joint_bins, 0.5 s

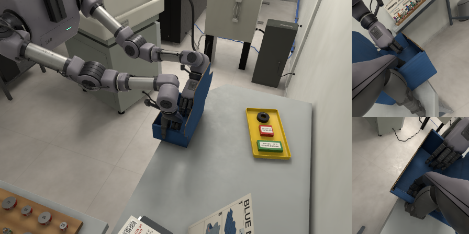R joints 57 -18 38 0 -94 -76, 635 -98 835, 0 -46 -89, -1 89 -46, 22, tips 16 35 121, 23 71 124, 5 74 124, -12 43 56, -28 40 51. L joints 51 -3 50 37 -95 -81, 636 125 815, 2 -4 -100, -2 100 -4, 96, tips 15 12 123, 26 -106 124, 5 -106 126, -16 -106 122, -40 -102 103. Torso joints 391. Base. Camera 982 -754 1695, -29 64 -71, 91 42 1

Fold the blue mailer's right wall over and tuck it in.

125 132 138 133 122 125 15 128 128 128 128 128 129 128 127 128 128 128 128 128 128 128 128 127 127 128 129 128 255 128 128 128 128 128 128 128 127 127 128 128 128 128 128 128 128 128 128 128
